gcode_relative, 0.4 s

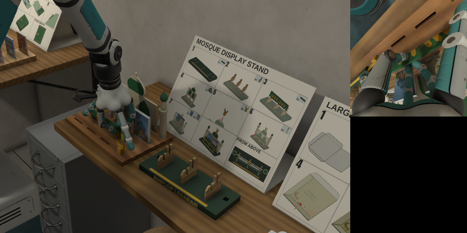R 555 176 49, 13 0 -99, 99 -1 13, 16, tips 0 -16 146, 111 -36 131, 9 13 147, -10 13 147, -111 -36 130. Base. Camera -108 -725 811, 59 59 -54, 73 -69 4

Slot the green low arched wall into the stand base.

G91 G1 X-0.6 Y0.1 Z-0.1 A0.0 B0.0 C0.0 S6.3
M100 (thumb) 0.0 5.1 0.0
M100 (middle) -2.6 -4.7 0.3
M100 (ring) 2.4 -3.4 -0.1
M100 (little) 1.2 0.7 1.3
